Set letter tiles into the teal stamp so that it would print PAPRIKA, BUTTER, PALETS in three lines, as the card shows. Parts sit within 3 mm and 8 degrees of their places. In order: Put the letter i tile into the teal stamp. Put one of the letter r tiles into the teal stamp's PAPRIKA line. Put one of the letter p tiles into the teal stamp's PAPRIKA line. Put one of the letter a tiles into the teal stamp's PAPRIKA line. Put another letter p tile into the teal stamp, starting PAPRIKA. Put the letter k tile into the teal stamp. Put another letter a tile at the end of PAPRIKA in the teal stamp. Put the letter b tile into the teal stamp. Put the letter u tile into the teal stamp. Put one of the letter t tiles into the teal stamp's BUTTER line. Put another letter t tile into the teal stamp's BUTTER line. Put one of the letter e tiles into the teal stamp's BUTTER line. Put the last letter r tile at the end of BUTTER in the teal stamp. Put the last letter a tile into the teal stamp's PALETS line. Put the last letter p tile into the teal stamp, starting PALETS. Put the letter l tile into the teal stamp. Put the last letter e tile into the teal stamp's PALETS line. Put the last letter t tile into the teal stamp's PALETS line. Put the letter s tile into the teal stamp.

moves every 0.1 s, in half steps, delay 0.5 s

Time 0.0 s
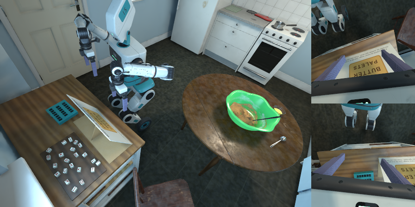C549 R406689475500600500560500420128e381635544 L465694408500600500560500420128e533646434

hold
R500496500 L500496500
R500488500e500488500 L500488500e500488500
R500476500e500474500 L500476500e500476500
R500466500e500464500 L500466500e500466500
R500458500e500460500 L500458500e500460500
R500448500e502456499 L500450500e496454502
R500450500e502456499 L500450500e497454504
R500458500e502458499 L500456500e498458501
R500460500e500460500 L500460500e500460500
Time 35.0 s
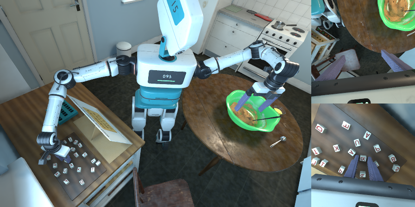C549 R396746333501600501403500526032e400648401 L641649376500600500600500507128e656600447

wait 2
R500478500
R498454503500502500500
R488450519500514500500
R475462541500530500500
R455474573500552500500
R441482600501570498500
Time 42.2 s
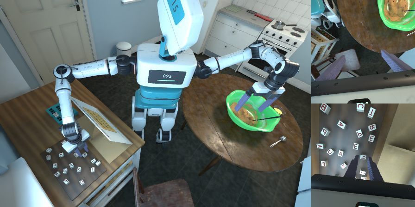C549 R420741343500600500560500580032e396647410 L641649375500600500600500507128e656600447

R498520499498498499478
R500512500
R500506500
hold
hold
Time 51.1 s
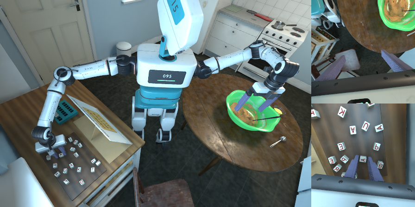C549 R386747341500600501411500454026e397647407 L641649376500600500600500507128e656600447

R498454503500502500500
R491452515500516500500
R481462535500534500500
R464474562501562498500
R450482585501584498500
R445490593500592500500
R445496593500594500500
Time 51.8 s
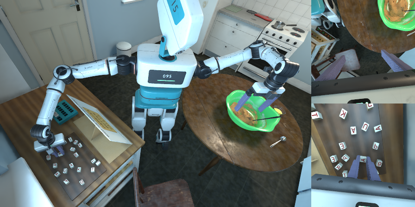C549 R386742341500600500411500454022e397646409 L641649375500600500600500507128e656600447

R445498593501596498500e495490572
R445500593501596498500e498494572
R444500595502594501500e503492568
R444500595502594501500e506490560
R445502593502594501500e509490555
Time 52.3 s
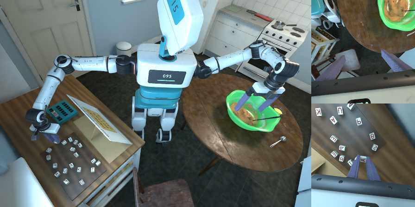C549 R375735359500600500401500515022e392642427 L641648376500600500600500507128e656600447

R445502593502594501500e511490551
R444504595500594500500e511490544
R445506593500592500500e510492537
R450508585502586501500e506500525
R458510573502574501500
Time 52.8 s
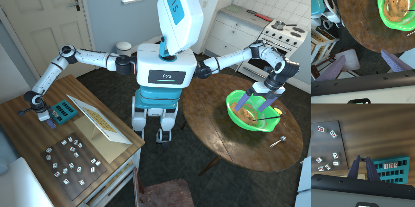C549 R360735385501600500452500588022e393639446 L641648376500600500600500507128e656600447

R468508553500552500500
R480506532500532500500
R492504514502516501500
hold
R500500500
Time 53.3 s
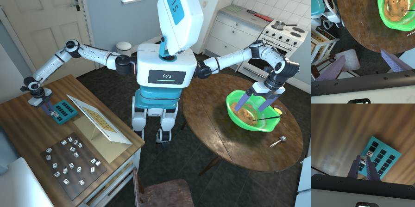C549 R346736411501600500538500593022e395638457 L641648376500600500600500507128e656600447

hold
R500502500
R500512500
R500522500
R498522499
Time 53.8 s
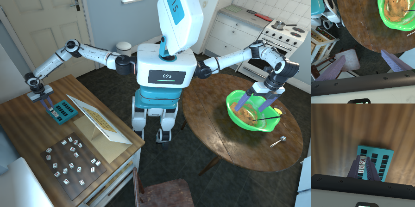C549 R341738419500600500563500578022e396638458 L641649376500600500600500508128e656600447

R500520500
R502516501
R501514498
hold
hold
R500504500498500499500
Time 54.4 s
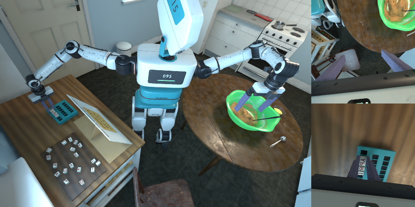C549 R341742419500600500562500578022e395639457 L641649376500600500600500507128e656600447

hold
hold
R500502500
hold
hold
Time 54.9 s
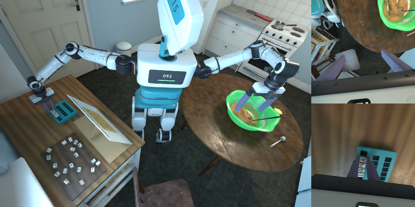C549 R341744419500600500562500578022e395640456 L641649376500600500600500507128e656600447

hold
R500500500
hold
hold
hold
R500500500500500500510
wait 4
R500492500
R500476500
R506470487500496500500
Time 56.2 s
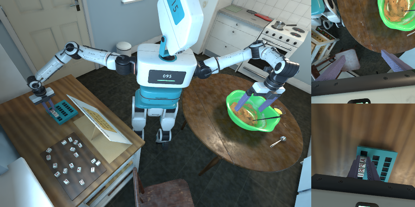C549 R341744419501600499562500578022e395640456 L641649376500600500600500508128e656600447

R514474469502490501500
R528480440502480501500
R542486409501470503500e494496475
R553492391502466504500e491504461
R553496387502464504500e489508449
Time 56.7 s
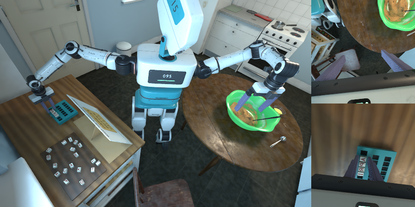C549 R341742419501600499562500578032e395639457 L641648376500600500600500507128e656600447

R553498387502464504500e491510443
R553500387500464504500
R553500387500464504500
R553500387501464503500
R553500387500464504500
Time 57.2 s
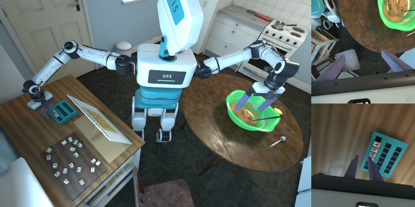C549 R350737400498600501544500590032e394637452 L641649376500600500600500507128e656600447

R553502387500464504500
R551504386500466504500
R551508386500464504500
R549512394498466503500
R544514405498470503500e531514418
